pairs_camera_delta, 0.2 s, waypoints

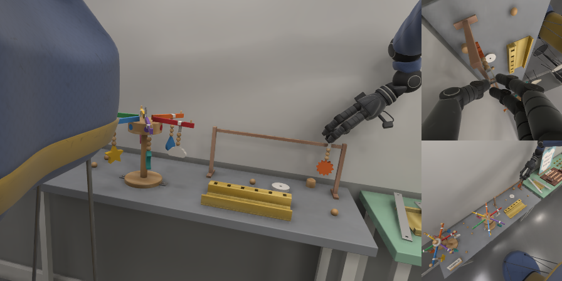R 380 -18 979, -75 61 26, -43 -16 -89, 2, tips 0 -14 176, 15 16 178, -15 6 176. Base. Camera 404, 9 -96 -26

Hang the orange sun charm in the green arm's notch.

position x=-19 y=-18 z=-14 rotation rx=+0.0 ry=-0.1 rz=+0.1 grip=-2 thumb thumb_x=+0 thumb_y=+7 thumb_z=-3 index index_x=+0 index_y=-8 index_z=-3 middle middle_x=+0 middle_y=+0 middle_z=+0 | base forward=+0 left=+0 turn_left=+0.0
